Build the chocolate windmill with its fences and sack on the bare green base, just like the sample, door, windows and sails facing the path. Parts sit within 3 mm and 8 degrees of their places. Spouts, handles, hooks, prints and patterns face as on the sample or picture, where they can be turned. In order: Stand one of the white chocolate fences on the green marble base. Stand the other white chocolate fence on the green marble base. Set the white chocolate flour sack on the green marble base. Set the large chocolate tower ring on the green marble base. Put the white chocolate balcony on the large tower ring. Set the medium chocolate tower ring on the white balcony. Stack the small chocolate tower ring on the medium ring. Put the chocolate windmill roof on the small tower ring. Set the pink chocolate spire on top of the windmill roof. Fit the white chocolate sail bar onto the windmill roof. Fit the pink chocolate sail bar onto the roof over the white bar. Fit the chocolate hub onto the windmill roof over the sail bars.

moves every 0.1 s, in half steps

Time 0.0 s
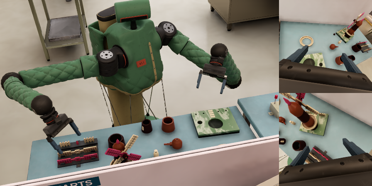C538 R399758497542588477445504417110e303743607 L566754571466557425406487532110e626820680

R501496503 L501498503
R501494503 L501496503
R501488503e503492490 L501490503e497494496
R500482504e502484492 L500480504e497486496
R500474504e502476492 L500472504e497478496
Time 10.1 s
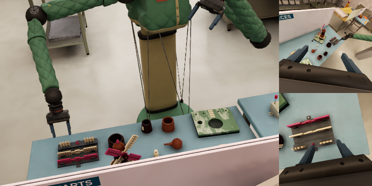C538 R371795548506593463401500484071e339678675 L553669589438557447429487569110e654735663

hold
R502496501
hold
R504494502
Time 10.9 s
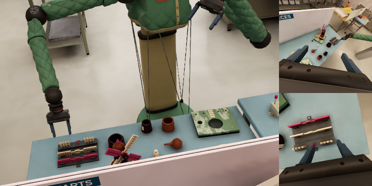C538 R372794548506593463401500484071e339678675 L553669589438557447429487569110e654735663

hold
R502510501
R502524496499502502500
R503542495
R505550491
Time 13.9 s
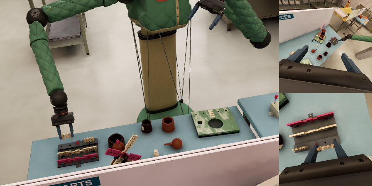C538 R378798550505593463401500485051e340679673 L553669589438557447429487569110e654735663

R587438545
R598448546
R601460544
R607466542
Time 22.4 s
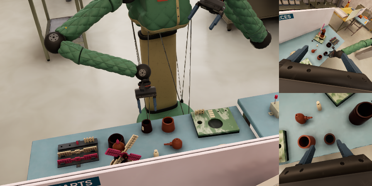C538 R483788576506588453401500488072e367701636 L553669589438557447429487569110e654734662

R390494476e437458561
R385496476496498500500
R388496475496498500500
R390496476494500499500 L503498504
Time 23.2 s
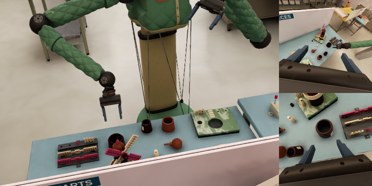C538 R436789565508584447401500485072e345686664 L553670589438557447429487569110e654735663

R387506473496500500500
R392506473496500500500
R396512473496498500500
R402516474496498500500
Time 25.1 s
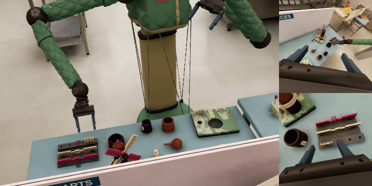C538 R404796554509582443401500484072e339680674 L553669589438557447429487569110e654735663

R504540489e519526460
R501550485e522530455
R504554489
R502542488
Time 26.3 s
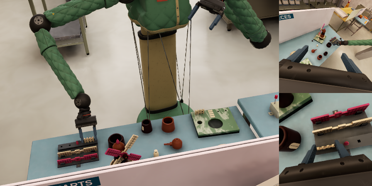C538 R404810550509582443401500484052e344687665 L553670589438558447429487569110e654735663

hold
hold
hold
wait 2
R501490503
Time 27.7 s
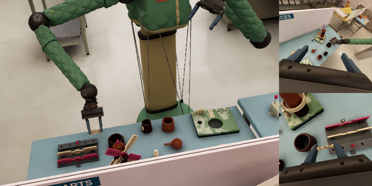C538 R419792549509582443401500485051e344684666 L553670589438557447429487569110e654735663

R606446503e526512453
R610458507500502500500
R612464508
R615474515
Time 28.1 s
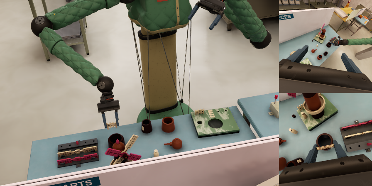C538 R441785550508582443401500486051e348687658 L553670589438558447429487569110e654735663

R614480517e544528435
R617484518
R617486518500502500500
R616490522
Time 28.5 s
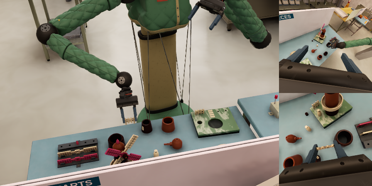C538 R465782553508582443401500487051e357693646 L553670589438558447429487569110e654735663

R614494521e562538432
R616498525e571540429
R615498524e574540431
R615502526500502500500e580544432
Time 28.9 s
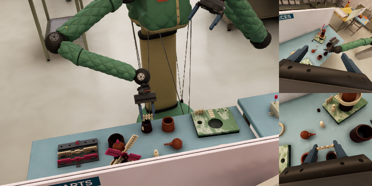C538 R489782558508582443401500487051e369700633 L553670589438558447429487569110e654735662

R615504526e586544433
R615506526e589544437
R613508527e593544442
R612510529e596544445
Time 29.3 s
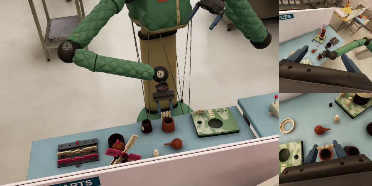C538 R512784563507582443401500488051e386708621 L553670589438558447429487569110e654734662

R615510531500502500500e602544446
R614512533e605546453
R612512533e607544458
R613516534e609546464
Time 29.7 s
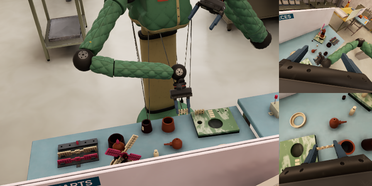C538 R536788570506582443401500489051e406717612 L553670589438558447429487569110e654734662

R611516535e610544469
R609518534498502499500e612542474
R611518538e614542478
R609522539e618542484
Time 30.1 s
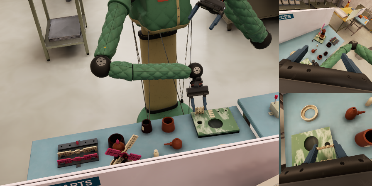C538 R559792577506582443401500490051e428726607 L553670589438557447429487569110e654734662

R605522541e612540491
R605526546500500500500e614538496
R602528547
R593528546
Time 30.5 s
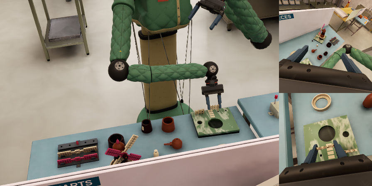C538 R580798586505582443400500490051e451733606 L554670589438557447429487569110e654734662

R578526545500502500500e590530510
R558522541e575504500
R539512528e556482489
R517504514e531482489
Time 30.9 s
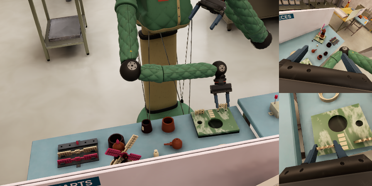C538 R592803593505582443400500491051e466735606 L554670589438557447429487569110e654734662

R503500506e512494495
hold
hold
hold
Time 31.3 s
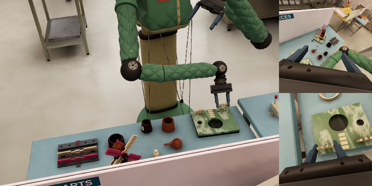C538 R592803593505582443400500491051e467734605 L554670589438557447429487569110e654734662

hold
R496496503
R495498502
hold
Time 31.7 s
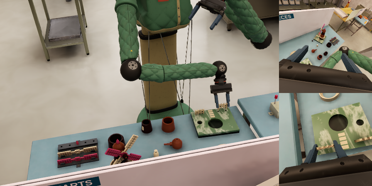C538 R592803593505582443400500491051e467734605 L554670589438557447429487569110e654734662

R496498500
hold
hold
R497500501
R497506501
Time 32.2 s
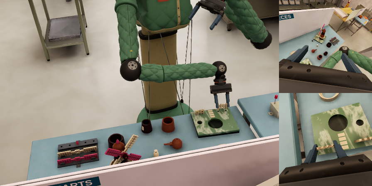C538 R591803593505582443400500491051e466734605 L554670589438557447429487569110e654734662

R497510501
R498510499
R496506498
R496504498
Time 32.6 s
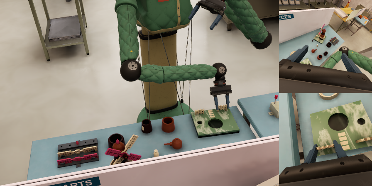C538 R591806592505582443400500491051e466735606 L554670589438557447429487569110e654734662

R499500502
hold
R498500504
hold
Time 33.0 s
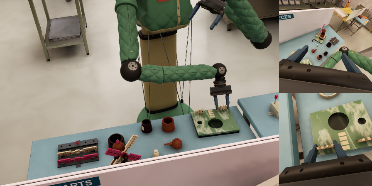C538 R591806593505582443400500491051e466735606 L554670589438557447429487569110e654734662

R496498503
R496496500
hold
R498498499
R498504499
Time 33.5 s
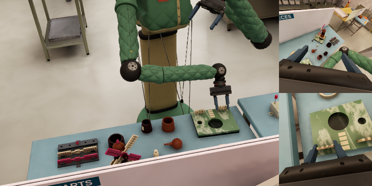C538 R591807592505582443400500491051e466735606 L554670589438557447429487569110e654734662

R499510502
hold
hold
hold
R498498504500500500516
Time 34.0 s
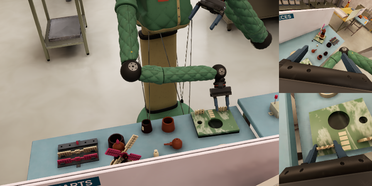C538 R591808592505582443400500491051e467736607 L554670589438557447429487569110e654734662

hold
hold
R497496501
R497496501
hold
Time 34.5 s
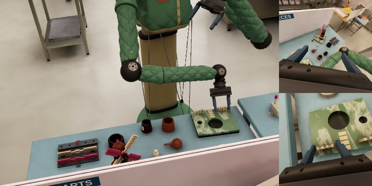C538 R591808592505582443400500491067e467736607 L554670589438557447429487569110e654734662

hold
R497482505
R497468510
R493454512
R485448508
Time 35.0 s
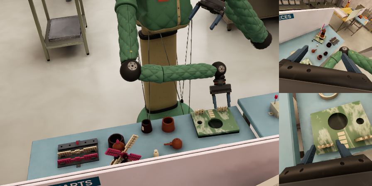C538 R591803594505582443400500491067e466735606 L554670589438557447429487569110e654734662

R463448493e466470486
R440454476e444466485
R422462460498500499500e423464487
R408466448498498499500
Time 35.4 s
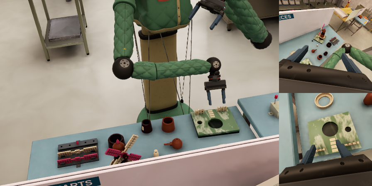C538 R580794589505582442400500491067e454728603 L554670589438557447429487569110e654734662

R402474442
R401478439499498502486
R405484439e413466505
R403484436e411464508
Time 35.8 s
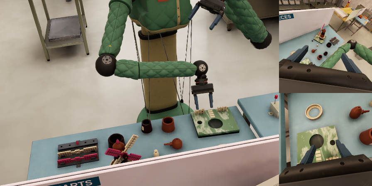C538 R560790576506581442401499489062e434721603 L554670589438557447429487569110e654734662

R405488437e413468514
R405490437498500499500e420470518
R402492433e421470520
R404496434500498500500e427474522
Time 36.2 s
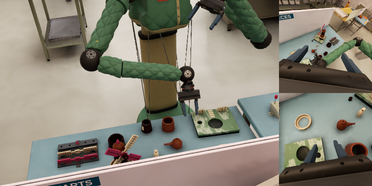C538 R540788563506581442401500489053e415713607 L553670589438557447429487569110e654734662

R404498434500498500500e433476523
R406500435e437476523
R406500435e445476522
R410504435e455482521
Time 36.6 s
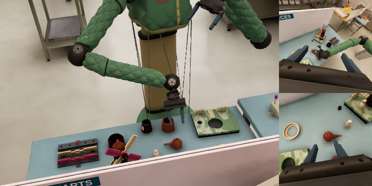C538 R520789548507581442401500488053e400707612 L553670589438557447429487569110e654734662

R411506433497498501500e459486521
R413510434e468488517
R415516435
R423518440
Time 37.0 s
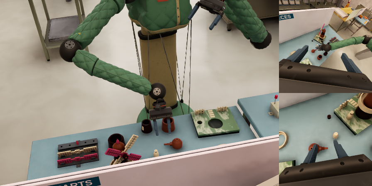C538 R502792534507580441401500487053e390704617 L553670589438557447429487569110e654734662

R438520450
R458516464
R480508482
hold
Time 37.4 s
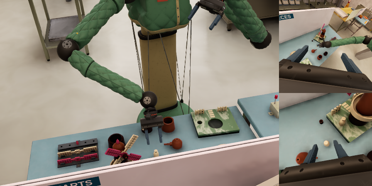C538 R492796525507581441401500487053e387704619 L553670589438558447429487569110e654734662

hold
hold
hold
hold
R503498504
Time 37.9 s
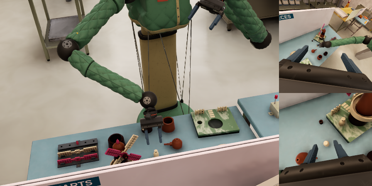C538 R492796525507580441401500487053e387704619 L553670589438557447429487569110e654734662

R504498505500498500500
hold
hold
R502508496e517504489
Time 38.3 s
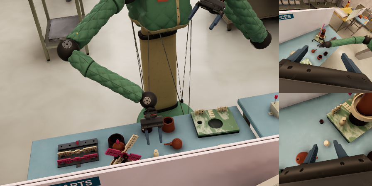C538 R493796525508580441401500487053e387704619 L553670589438557447429487569110e654734662

R502522492e526512485
R503538486e534524484
R504550484500502500500e538532484
R504552484e537532486
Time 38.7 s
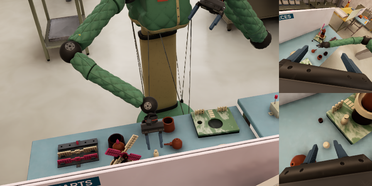C538 R493804522508581441401500487053e391707617 L553670589438558447429487569110e654734662

R502544488e534530489
R502528492e528522490
R503516499
hold
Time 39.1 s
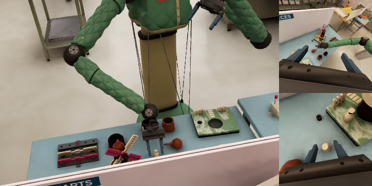C538 R493811520507581441401500487053e394711617 L553670589438557447429487569110e654734662

R501498503
hold
R502496501498500499470
hold
